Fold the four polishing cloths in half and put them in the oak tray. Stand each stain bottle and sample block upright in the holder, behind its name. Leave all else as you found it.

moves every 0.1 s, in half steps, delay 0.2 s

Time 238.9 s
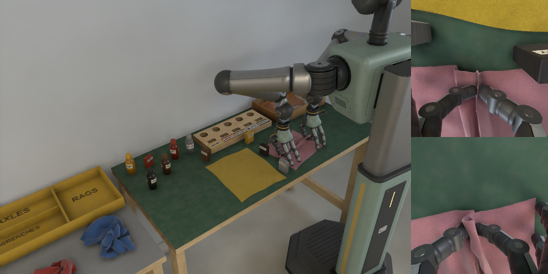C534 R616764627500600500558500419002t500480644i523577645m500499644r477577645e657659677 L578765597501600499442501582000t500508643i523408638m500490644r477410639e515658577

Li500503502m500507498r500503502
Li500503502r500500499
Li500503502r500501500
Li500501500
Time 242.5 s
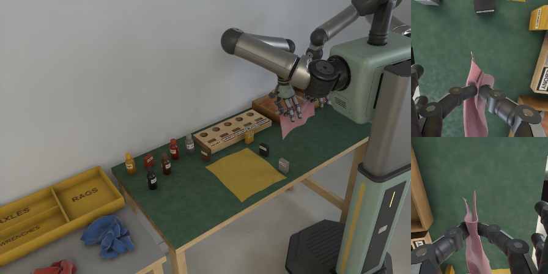C534 R622722648505600492557490419000t500481644i523577645m500499644r477577645e679621684 L582722622504600493442509581000t500508644i523422645m500490645r477423645e524622589

hold
hold
hold
hold
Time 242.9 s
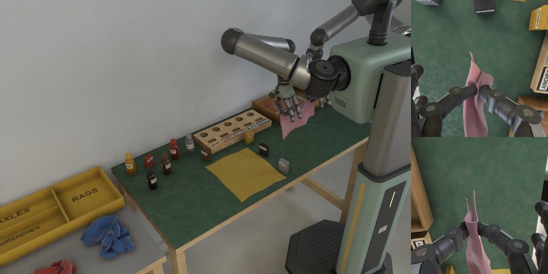C534 R622722648505600492557490419000t500481644i523577645m500499644r477577645e679621684 L582722622504600493442509581000t500508644i523422645m500490645r477423645e524622589

hold
hold
hold
hold
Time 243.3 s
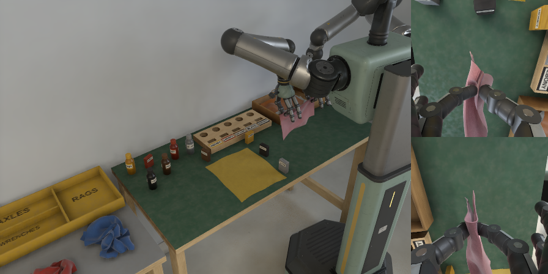C534 R622722648505600492557490419000t500481644i523577645m500499644r477577645e679621684 L582722622504600493442509581000t500508644i523422645m500490645r477423645e524622589

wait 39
R503498500 L503498500
R504498504501500501500 L503498506
R506496511 L504496513
R507496521 L508496523
R508496531 L510496533503500500500
R512494541503500500500 L509494541
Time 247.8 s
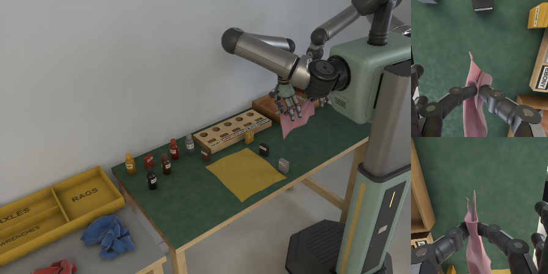C534 R622721650505600493557491419000t500481644i523577645m500499644r477577645e680621684 L583722624504600493442509581000t500508644i523422645m500490645r477423645e524621590

R515492550 L511492551501500501500
R516492557501500501500 L512490561
R519492565503500503500 L515490569501500501500
R521490570 L516490574504500501500e538490544
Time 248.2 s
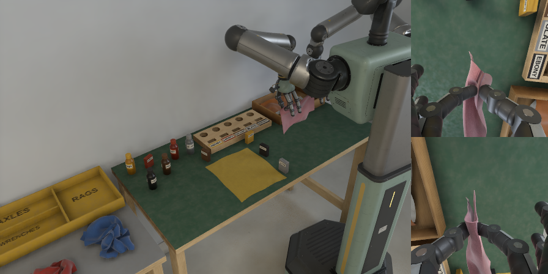C534 R625720660505600494557492419000t500481644i523577645m500499644r477577645e685620685 L585721634504600493442508581000t500508644i523422645m500490645r477423645e528621596

R519490571503500500500 L516490574
R519490571504500501500 L515488575
R519490571 L515490575503500500500
R518492569503500500500 L513494577
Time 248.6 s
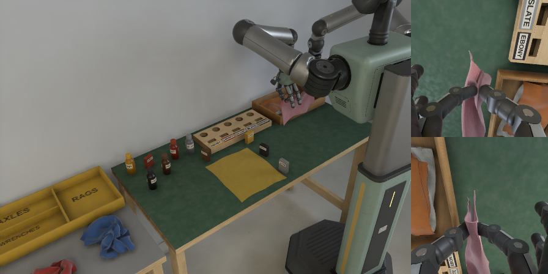C534 R628718676504600495558494418000t500481644i523577645m500499644r477577645e693619686 L588719651504600495442506582000t500508644i523422645m500490645r477423645e535619605

R519498571503500500500 L512498575501500501500
R518502572e508500500 L511502574
R518504569e500502500 L511504574
R518506567e499506501 L511504574
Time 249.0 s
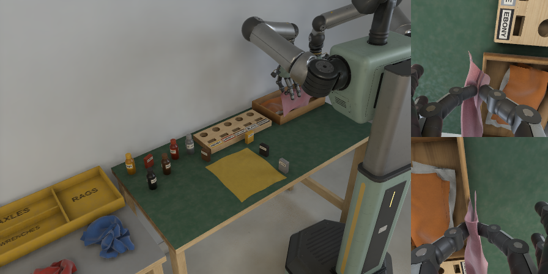C534 R632717692503600496558495418000t500481644i523577645m500499644r477577645e698619686 L591718668503600495442506582000t500508644i523422645m500490645r477423645e545620615

R516508562 L508506568
R514510551 L507510555
R508514537 L504514541
R503520523 L501520527
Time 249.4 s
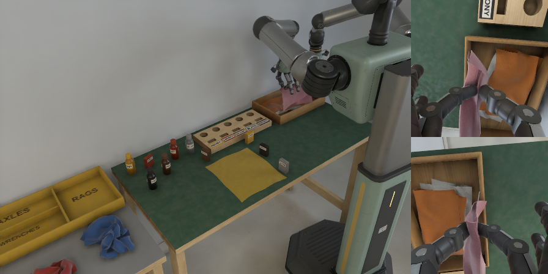C534 R636719707503600496558495418000t500481644i523577645m500499644r477577645e699620686 L593720684503600495442506582000t500508644i523422645m500490645r477423645e557622623

R500522511 L500522514503500500500
R499518504 L499518504
R500512500 L497512500
hold
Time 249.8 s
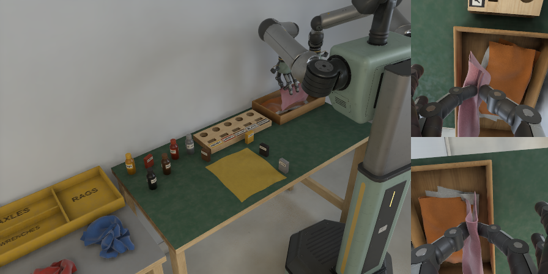C534 R637724712503600496558495418000t500481644i523577645m500499644r477577645e698623687 L594725690503600496442505582000t500508644i523422645m500490645r477423645e563626628

hold
hold
hold
L499500496
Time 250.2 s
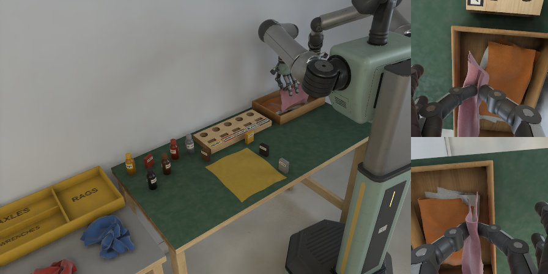C534 R637725712503600496558495418000t500481644i523577645m500499644r477577645e698624688 L594726690503600496442505582000t500508644i523422645m500490645r477423645e563628628

R496498496 L497500494
hold
L497498494
L499498496
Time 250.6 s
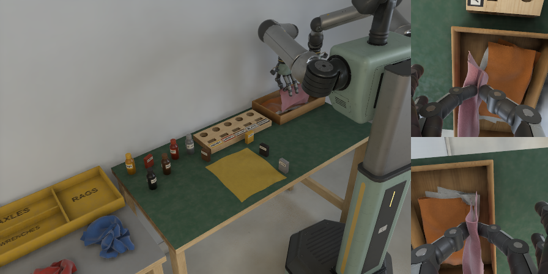C534 R637725712503600496558495418000t500481644i523577645m500499644r477577645e698624688 L593726690503600496442505582000t500508644i523422645m500490645r477423645e563628628

hold
hold
hold
hold
hold
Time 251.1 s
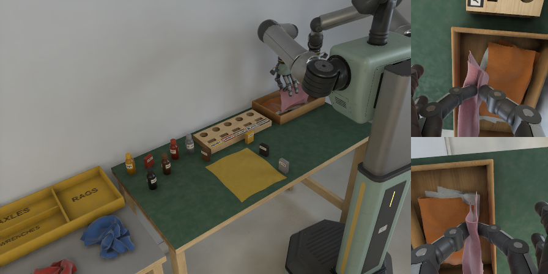C534 R636725712503600496558495418000t500481644i523577645m500499644r477577645e697624688 L593726690503600496442505582000t500508644i523422645m500490645r477423645e563628628

hold
hold
R500504497 L499504499
R499512499 L499512499
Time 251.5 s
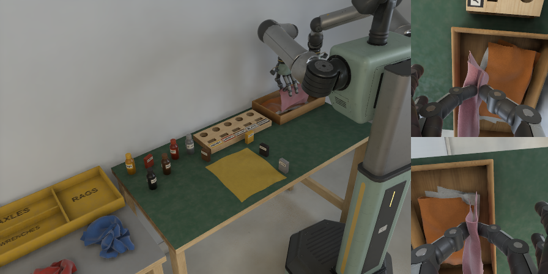C534 R636725712503600496558495418000t500481644i523577645m500499644r477577645e697624688 L593726690503600496442505582000t500508644i523422645m500490645r477423645e563628628

R496522501 L499522501499500501500
R494530506 L494528506
R493534510 L490530510
R489532514501498499500 L487532513
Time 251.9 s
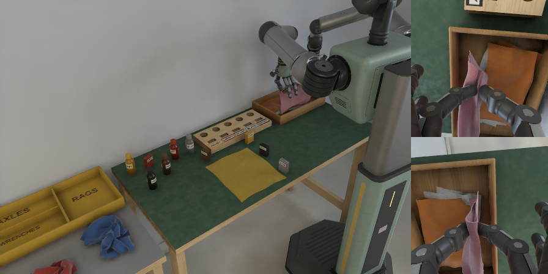C534 R636729712503600496558495418000t500481644i523577645m500499644r477577645e696625688 L593730691503600496442505582000t500508644i523422645m500490645r477423645e564630629

R486532517 L486530517
R483530520 L484528518
R484530521501500501500 L483526520503500500500
R483526522503500503500 L481526521504500501500
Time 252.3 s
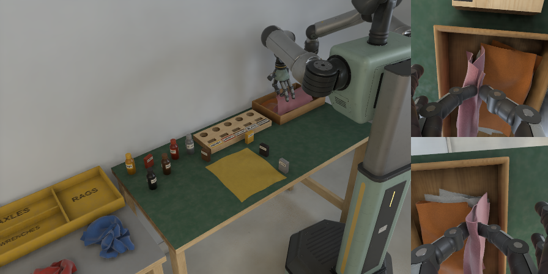C534 R633737716503600496558495419000t500481644i523577645m500499644r477577645e691631689 L590737695503600495442505581000t500508644i523422645m500490645r477423645e567635631

R481524524506500503500 L480524522504500504500
R480520525506500503500e473534498 L481522524506500506500
R480520525506500503500 L481522524507500504500
R481522524507500504500 L481522521506500503500
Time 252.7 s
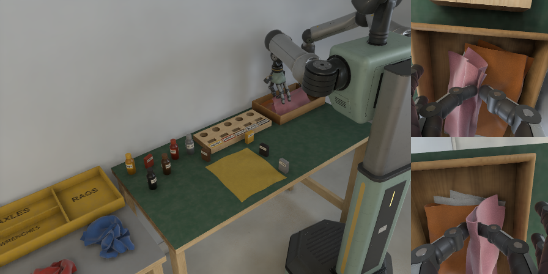C534 R629743722502600498558497419000t500481644i523577645m500499644r477577645e685636688 L586743700501600497442503582000t500508644i523422645m500490645r477423645e571640633

R481518521507500504500 L483520517506500503500
R484514518 L486516514506500503500
R489508511503500503500 L490510510
R494506506 L494506506501500501500
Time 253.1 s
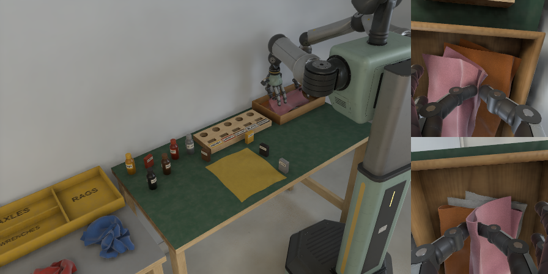C534 R625747728499600502558502419000t500481644i523577645m500499644r477577645e681642688 L582748706499600501442498582000t500508644i523422645m500490645r477423645e575646634

R499502501 L497502500
L499500496501500501500
hold
hold
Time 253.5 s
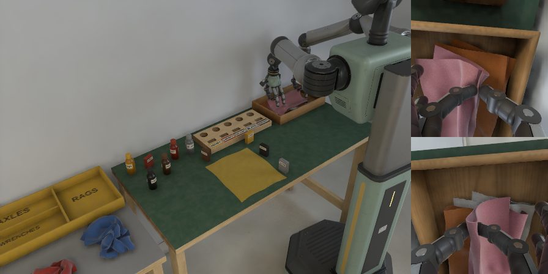C534 R624749730498600502558503419000t500481644i523577645m500499644r477577645e679644687 L581750708498600502442497582000t500508644i523422645m500490645r477423645e578649635

hold
hold
R500498497
hold
hold
L500498494
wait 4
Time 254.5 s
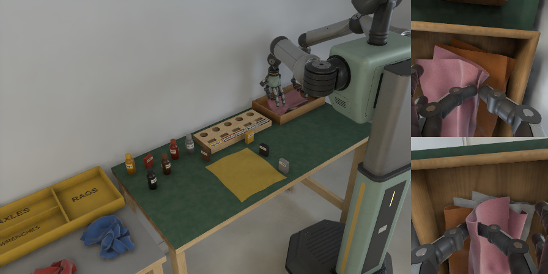C534 R623749730498600503558503419000t500481644i523577645m500499644r477577645e679644687 L581750708497600503442496582000t500508644i523422645m500490645r477423645e578648635

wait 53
R504492493 L503492489499500499500
R507488487499500499500 L507486485497500497500
R510482482496502496500 L510480482497500497500
R514478475494502494500 L513476476496500496500
R517472472494500494500 L516470470494498494500
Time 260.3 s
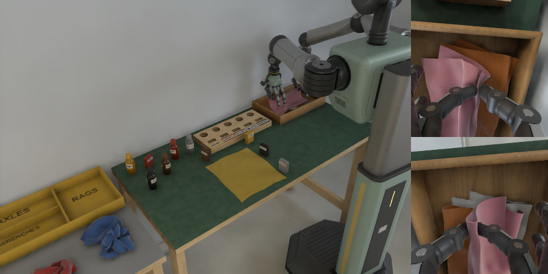C534 R625747729499600502558502419000t500481644i523577645m500499644r477577645e680642688 L582748706499600501442498582000t500508644i523422645m500490645r477423645e577647634

R519472470493500496500 L519470468493498493500
R520474466 L522470468494500494500
R522478465497500497500 L523476466
R523482463 L526478466499500499500
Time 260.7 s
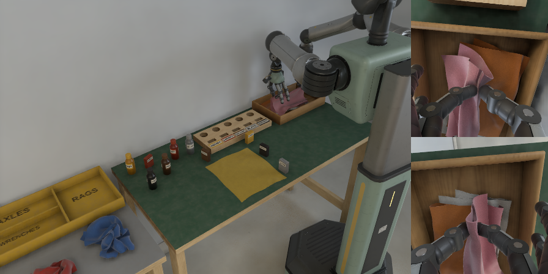C534 R628742723502600497558497418000t500481644i523577645m500499644r477577645e683639688 L586742701503600497442504581000t500508644i523422645m500490645r477423645e572642633

R522486462 L526480466
R519488465 L523484469
R516490470 L519486473
R512492477497502500500 L514490480
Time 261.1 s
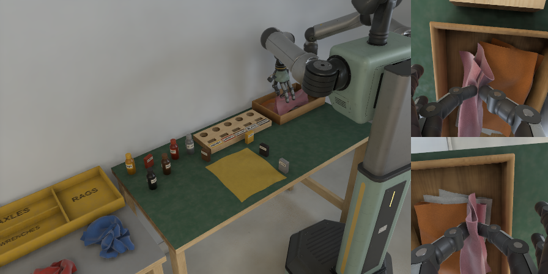C534 R633739715503600497558496419000t500481644i523577645m500499644r477577645e691635689 L592738694503600496442505581000t500508644i523422645m500490645r477423645e566637631

R507494485 L509494486
L503496492499500499500
hold
hold
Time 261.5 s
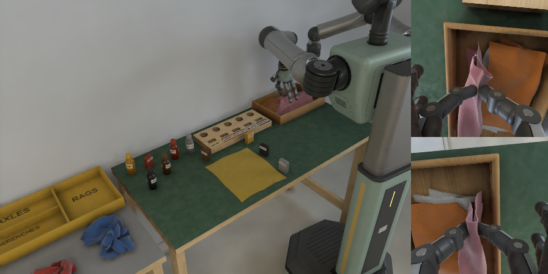C534 R636738712503600496557495418000t500481644i523577645m500499644r477577645e695634689 L594736691503600496442505581000t500508644i523422645m500490645r477423645e564635630

L500498497
hold
hold
hold
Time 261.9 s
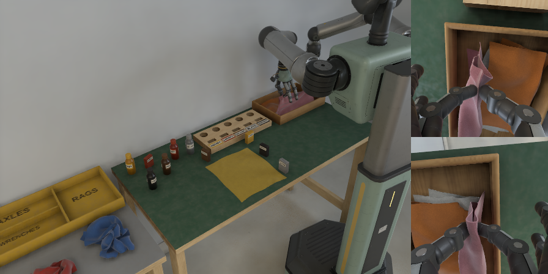C534 R635738712503600496557495418000t500481644i523577645m500499644r477577645e695634689 L594736691504600496442506581000t500508644i523422645m500490645r477423645e564635630

hold
hold
hold
L500498497
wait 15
R497498500 L500504497
R494502503 L503510497
R490506507503498500500 L503516497500500503500
R487510513 L500522500
